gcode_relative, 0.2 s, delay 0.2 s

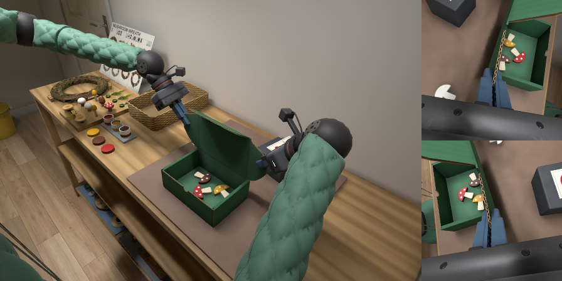R 652 -480 181, 16 66 -73, 97 -24 0, 2. L 688 -190 181, 0 -68 -73, -100 -1 0, 2. Base. Camera 152 -694 643, 64 49 -59, 60 -80 0

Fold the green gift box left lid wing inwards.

T1 G91 G1 X-8.5 Y5.9 Z0.2 A0.1 B-0.2 C-12.0 S0.0
T2 G91 G1 X-10.2 Y-3.2 Z-0.2 A-0.2 B-0.2 C11.9 S0.0
